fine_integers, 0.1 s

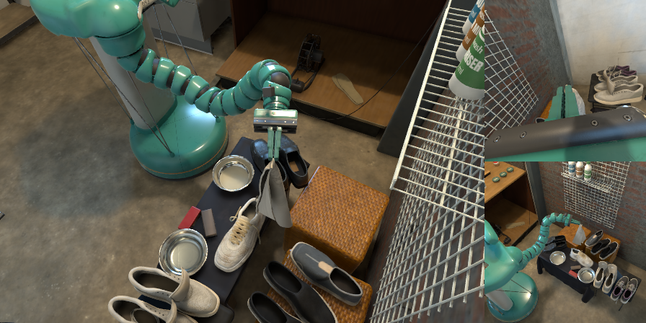R 753 -371 454, 37 -91 -21, -93 -37 0, 3. Camera 934 -781 1094, -31 47 -83, 88 47 -7
75252,-37072,45436,16662,-11195,13486,322

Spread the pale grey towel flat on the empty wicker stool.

75224,-37037,43307,16652,-11195,13494,420
